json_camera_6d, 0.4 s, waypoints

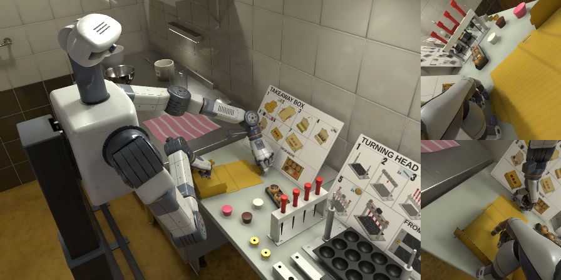R -44 162 1447, -1 85 52, 86 -26 44, 51, tips 15 2 125, 15 91 125, 6 44 74, -9 40 66, -21 40 59. L 220 126 1514, 20 79 58, -32 -51 80, 20, tips 16 -23 106, 17 -71 107, 6 -44 74, -9 -40 66, -21 -39 59. Base. Camera 953, -6 -83 -55
{"right": {"position": [-0.044, 0.162, 1.447], "rotation": [-0.513, -0.454, 0.728, 0.858, -0.259, 0.443], "gripper": 0.051, "thumb": [0.015, 0.002, 0.125], "index": [0.015, 0.091, 0.125], "middle": [0.006, 0.044, 0.074], "ring": [-0.009, 0.040, 0.066], "little": [-0.021, 0.040, 0.059]}, "left": {"position": [0.220, 0.126, 1.514], "rotation": [-0.926, 0.343, -0.156, -0.322, -0.507, 0.800], "gripper": 0.020, "thumb": [0.016, -0.023, 0.106], "index": [0.017, -0.071, 0.107], "middle": [0.006, -0.044, 0.074], "ring": [-0.009, -0.040, 0.066], "little": [-0.021, -0.039, 0.059]}, "base": [0.000, 0.000, 0.000]}

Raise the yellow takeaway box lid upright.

{"right": {"position": [-0.042, 0.168, 1.449], "rotation": [-0.512, -0.449, 0.732, 0.858, -0.240, 0.454], "gripper": 0.052, "thumb": [0.016, 0.002, 0.125], "index": [0.015, 0.091, 0.125], "middle": [0.006, 0.044, 0.074], "ring": [-0.010, 0.041, 0.066], "little": [-0.021, 0.040, 0.059]}, "left": {"position": [0.220, 0.126, 1.516], "rotation": [-0.922, 0.348, -0.169, -0.336, -0.502, 0.797], "gripper": 0.011, "thumb": [0.018, -0.030, 0.105], "index": [0.018, -0.065, 0.106], "middle": [0.006, -0.044, 0.071], "ring": [-0.010, -0.041, 0.063], "little": [-0.021, -0.039, 0.057]}, "base": [0.000, 0.000, 0.000]}
